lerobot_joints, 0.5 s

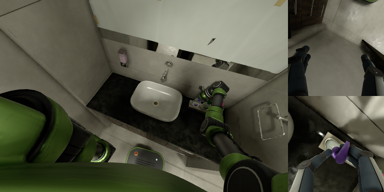R joints 17 34 54 27 -102 40, 669 -346 141, 28 -7 -96, 48 -85 20, 21, tips 0 -19 144, 12 18 146, -12 20 147. L joints 73 -3 103 -35 -106 -66, 134 593 122, 7 19 -98, -98 -19 -10, 126, tips 0 75 145, 12 -74 147, -12 -74 146. Torso joints 814. Base. Camera 100 17 955, 51 13 -85, 24 -97 0
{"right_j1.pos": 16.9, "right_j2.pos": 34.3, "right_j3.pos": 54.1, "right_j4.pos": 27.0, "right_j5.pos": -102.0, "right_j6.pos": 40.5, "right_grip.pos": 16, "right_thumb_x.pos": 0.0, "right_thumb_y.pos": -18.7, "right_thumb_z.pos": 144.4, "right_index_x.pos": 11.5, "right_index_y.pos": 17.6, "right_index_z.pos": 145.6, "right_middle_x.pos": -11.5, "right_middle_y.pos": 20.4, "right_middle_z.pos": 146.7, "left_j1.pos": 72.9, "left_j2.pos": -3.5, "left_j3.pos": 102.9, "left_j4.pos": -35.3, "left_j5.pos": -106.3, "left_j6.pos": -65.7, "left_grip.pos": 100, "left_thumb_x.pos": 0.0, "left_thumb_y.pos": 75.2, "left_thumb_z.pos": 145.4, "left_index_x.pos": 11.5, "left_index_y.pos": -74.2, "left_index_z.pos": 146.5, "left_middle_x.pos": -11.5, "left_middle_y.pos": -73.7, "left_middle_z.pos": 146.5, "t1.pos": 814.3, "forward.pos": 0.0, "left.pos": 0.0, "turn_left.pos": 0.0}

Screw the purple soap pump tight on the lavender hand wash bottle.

{"right_j1.pos": 16.8, "right_j2.pos": 33.7, "right_j3.pos": 55.0, "right_j4.pos": 27.9, "right_j5.pos": -100.7, "right_j6.pos": 43.9, "right_grip.pos": 4, "right_thumb_x.pos": 0.0, "right_thumb_y.pos": -3.4, "right_thumb_z.pos": 138.5, "right_index_x.pos": 11.5, "right_index_y.pos": 7.1, "right_index_z.pos": 141.6, "right_middle_x.pos": -11.5, "right_middle_y.pos": 4.9, "right_middle_z.pos": 140.7, "left_j1.pos": 72.9, "left_j2.pos": -3.5, "left_j3.pos": 102.9, "left_j4.pos": -35.3, "left_j5.pos": -106.3, "left_j6.pos": -65.7, "left_grip.pos": 100, "left_thumb_x.pos": 0.0, "left_thumb_y.pos": 75.2, "left_thumb_z.pos": 145.4, "left_index_x.pos": 11.5, "left_index_y.pos": -74.5, "left_index_z.pos": 146.9, "left_middle_x.pos": -11.5, "left_middle_y.pos": -74.6, "left_middle_z.pos": 146.5, "t1.pos": 814.3, "forward.pos": 0.0, "left.pos": 0.0, "turn_left.pos": 0.0}
